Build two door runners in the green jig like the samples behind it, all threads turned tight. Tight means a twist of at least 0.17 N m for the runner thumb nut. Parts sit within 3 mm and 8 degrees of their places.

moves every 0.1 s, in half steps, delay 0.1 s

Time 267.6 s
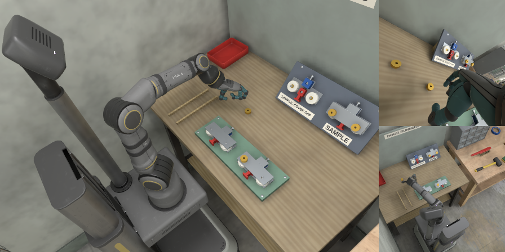C550 R508697440500600499600500494028t513511591i513568591m506537562e432638379

R449498658502418501500
R448498655502418501500
R446498653502418501500
R446500653504420501500e621548553
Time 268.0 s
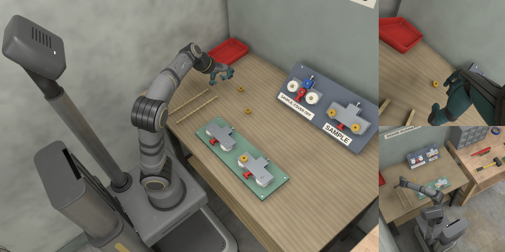C550 R499697466500600499592500540028t513511591i513568591m506537562e450639379

R445502650502420501500e605558568
R443502645502420501500e589568583
R442502643502420501500
R441504638502420501500
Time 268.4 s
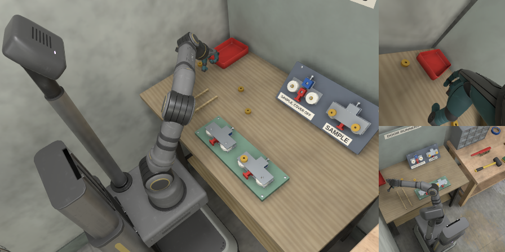C550 R489697491500600499564501576028t513511591i513568591m506537562e468647389

R445516627502424501500
R449534611502432501500
R463558584502448501500
R475576557502466501500
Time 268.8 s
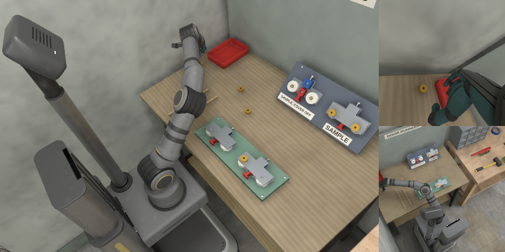C550 R479699511500600499527501596028t513511591i513568591m506537562e474661406

R489572530502482501500
R496556511
R501532503
hold
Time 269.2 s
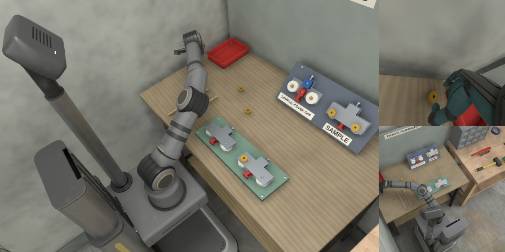C550 R476710517500600500516500599028t513511591i513568591m506537562e475668412

R501504498500500500500
hold
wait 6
R501498496
hold
